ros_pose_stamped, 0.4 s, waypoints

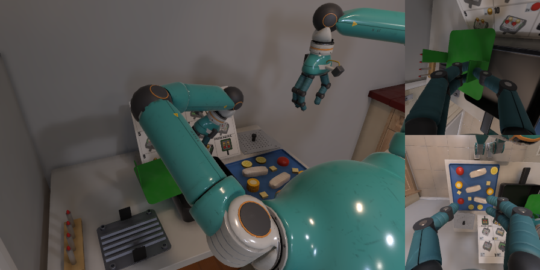R 321 -188 359, 0 0 -100, 0 100 0, 50, tips 0 -34 146, 12 33 147, -12 33 147. L 505 132 174, 29 51 -81, 9 -86 -50, 0, tips 0 9 144, 12 -7 146, -12 -7 146. Base. Camera -214 461 712, 75 -40 -52, -47 -88 0
right_pose: {position: {x: 0.3208, y: -0.1878, z: 0.3589}, orientation: {x: -0.001, y: -1.000, z: 0.000, w: 0.000}}
right_gripper: {position: 0.0499}
right_thumb: {thumb_x: 0.0000, thumb_y: -0.0342, thumb_z: 0.1457}
right_index: {index_x: 0.0115, index_y: 0.0328, index_z: 0.1468}
right_middle: {middle_x: -0.0115, middle_y: 0.0328, middle_z: 0.1468}
left_pose: {position: {x: 0.5050, y: 0.1319, z: 0.1744}, orientation: {x: -0.952, y: -0.005, z: -0.152, w: 0.265}}
left_gripper: {position: 0.0000}
left_thumb: {thumb_x: 0.0000, thumb_y: 0.0088, thumb_z: 0.1438}
left_index: {index_x: 0.0115, index_y: -0.0075, index_z: 0.1462}
left_middle: {middle_x: -0.0115, middle_y: -0.0066, middle_z: 0.1457}
base: {forward: 0.0000, left: 0.0000, turn_left: 0.000}

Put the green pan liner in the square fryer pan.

right_pose: {position: {x: 0.3206, y: -0.1881, z: 0.3589}, orientation: {x: -0.001, y: -1.000, z: -0.001, w: 0.000}}
right_gripper: {position: 0.0501}
right_thumb: {thumb_x: 0.0000, thumb_y: -0.0340, thumb_z: 0.1457}
right_index: {index_x: 0.0115, index_y: 0.0332, index_z: 0.1469}
right_middle: {middle_x: -0.0115, middle_y: 0.0332, middle_z: 0.1469}
left_pose: {position: {x: 0.4573, y: -0.0061, z: 0.1759}, orientation: {x: -0.952, y: -0.004, z: -0.151, w: 0.266}}
left_thumb: {thumb_x: 0.0000, thumb_y: -0.0162, thumb_z: 0.1288}
left_index: {index_x: 0.0115, index_y: 0.0160, index_z: 0.1327}
left_middle: {middle_x: -0.0115, middle_y: 0.0146, middle_z: 0.1334}
